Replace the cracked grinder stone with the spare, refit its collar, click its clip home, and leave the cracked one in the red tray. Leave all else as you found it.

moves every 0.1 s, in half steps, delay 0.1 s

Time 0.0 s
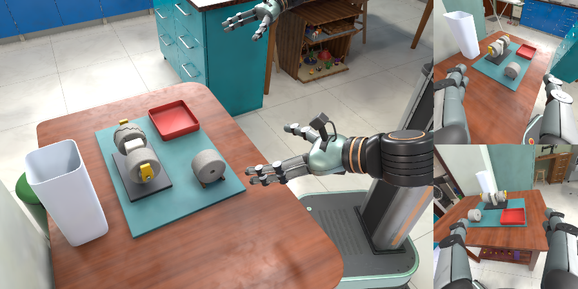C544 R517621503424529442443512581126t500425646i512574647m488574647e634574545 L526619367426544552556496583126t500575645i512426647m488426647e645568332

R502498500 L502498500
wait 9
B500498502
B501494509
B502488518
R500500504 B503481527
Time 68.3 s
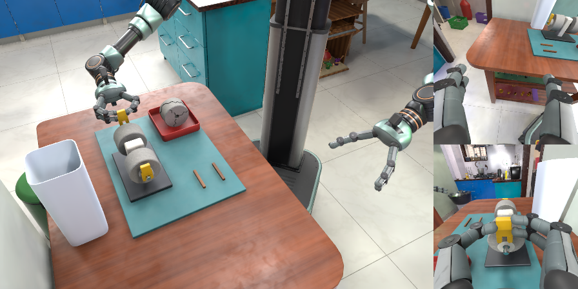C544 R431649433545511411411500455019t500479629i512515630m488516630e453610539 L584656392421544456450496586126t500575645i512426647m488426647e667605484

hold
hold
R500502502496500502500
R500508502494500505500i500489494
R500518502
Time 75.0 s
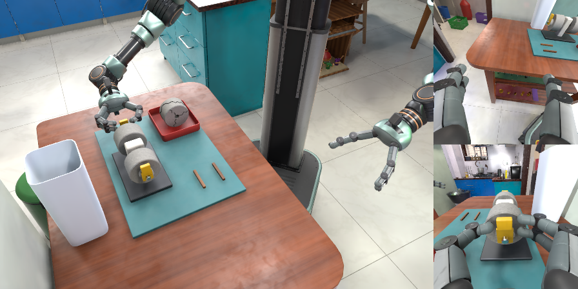C544 R431657435545510411411498455035t500473629i512525631m488526630e455612534 L584656392421544456450496586126t500575645i512426647m488426647e667605484

R473486555507502507500
R472488563516502517500
R478488561522502522500
R485488550525504526500
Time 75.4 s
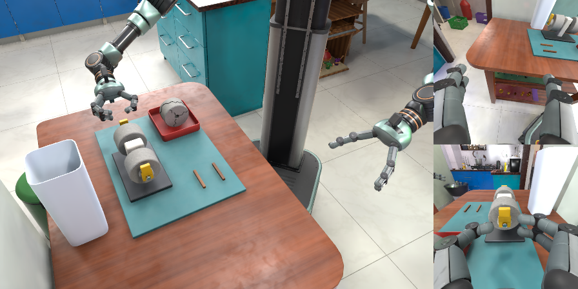C544 R425655445543520412411494455035t500473629i512525631m488526630e452608544 L584656392421544456450496586126t500575645i512426647m488426647e667605484

R490488543527504525500
R490488543527502525500
R492490539524502524500
R493492531518502520500
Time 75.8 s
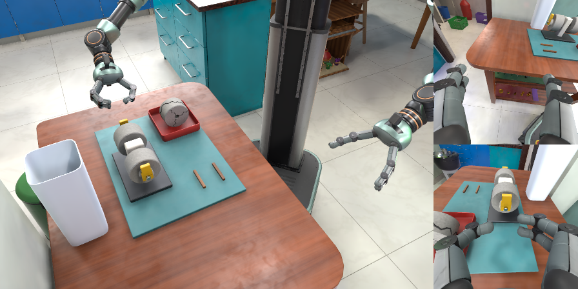C544 R423654455535544417412486455035t500473629i512525631m488526630e444594560 L584656392421544456450496586126t500575645i512426647m488426647e667605484

R498494518511502513500
hold
hold
hold
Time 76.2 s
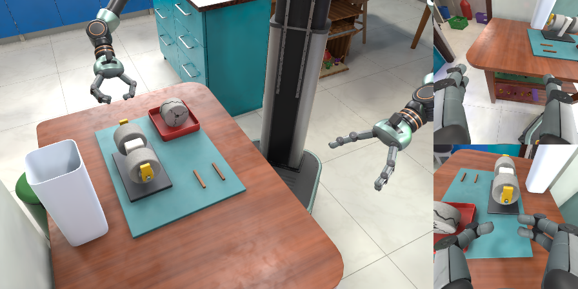C544 R422653458530553421412483455035t500473629i512525631m488526630e440584564 L584656392421544456450496586126t500575645i512426647m488426647e667605484

hold
hold
hold
hold
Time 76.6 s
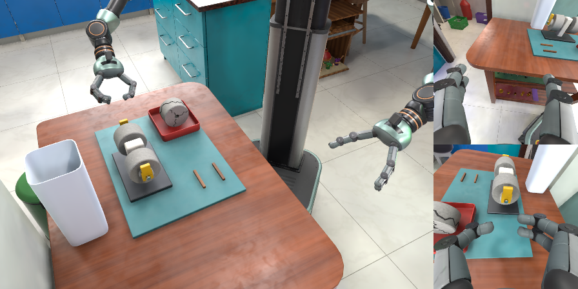C544 R422653458530553421412483455035t500473629i512525631m488526630e440584564 L584656392421544456450496586126t500575645i512426647m488426647e667605484

hold
hold
hold
hold
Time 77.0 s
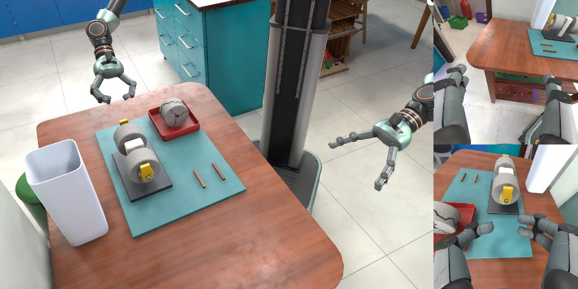C544 R422654458530553421412483455035t500473629i512525631m488526630e440584564 L584656392421544456450496586126t500575645i512426647m488426647e667605484

done
